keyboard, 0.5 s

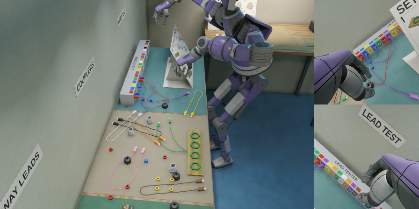R 22 633 1713, -1 100 0, -100 -1 -8, 23, tips 15 28 124, 24 65 125, 6 66 125, -10 40 66. L 140 776 1299, -1 100 0, 99 0 -13, 23, tips 15 -28 125, 23 -66 125, 7 -66 126, -10 -40 66. Base. Camera 966, 0 60 80, 100 1 0

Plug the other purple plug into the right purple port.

R> x1 L> d25 f81 w51 e31
